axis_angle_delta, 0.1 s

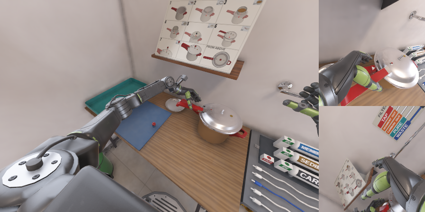R 457 -205 474, 59 79 16, 79 -61 10, 96, tips 15 -12 123, 21 106 124, 4 106 125, -13 107 122, -28 104 102. L 635 48 199, -25 -70 -67, -96 28 7, 93, tips 15 7 124, 21 -101 126, 4 -101 126, -13 -101 122, -28 -100 104. Base. Head 26 44. Camera 98 35 645, 65 32 -69, 44 -90 0

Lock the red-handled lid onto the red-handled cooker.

right position: 0.0 0.0 0.0; rotation: 0.76 -0.61 0.23 0.1
left position: 0.3 0.2 0.1; rotation: -0.10 0.25 -0.96 2.1; gripper: 9.2; thumb: 0.0 0.0 0.0; index: 0.0 0.0 0.0; middle: 0.0 0.0 0.0; ring: 0.0 0.0 0.0; little: 0.0 0.1 0.1
base: 0.0 0.0 0.0
